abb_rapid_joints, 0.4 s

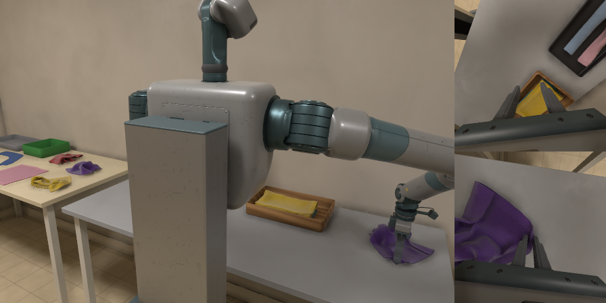R joints 72 57 -111 82 -96 53 -60, 561 -486 816, -1 0 -100, -100 4 1, 15. L joints 88 39 -100 99 -88 71 14, 618 168 1034, 0 -17 -99, 71 69 -12, 55. Torso joints 860. Base. Camera -666 -417 1532, 85 45 -28, 47 -88 1
T_ROB_R: MoveAbsJ [71.5,57.5,-110.7,81.9,-96.0,52.8,-59.7], vmax, fine, tool0;
T_ROB_R: g_MoveTo 15.4;
T_ROB_L: MoveAbsJ [87.7,38.9,-99.7,98.8,-88.3,70.7,13.9], vmax, fine, tool0;
T_ROB_L: g_MoveTo 54.8;
Set_torso [859.7];
Set_base [0.0,0.0,0.0];

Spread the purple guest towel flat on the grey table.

T_ROB_R: MoveAbsJ [71.3,57.0,-110.6,81.0,-95.6,52.8,-60.2], vmax, fine, tool0;
T_ROB_R: g_MoveTo 7.7;
T_ROB_L: MoveAbsJ [87.8,38.9,-99.7,98.7,-88.2,70.7,13.8], vmax, fine, tool0;
Set_base [-0.1,0.2,0.0];
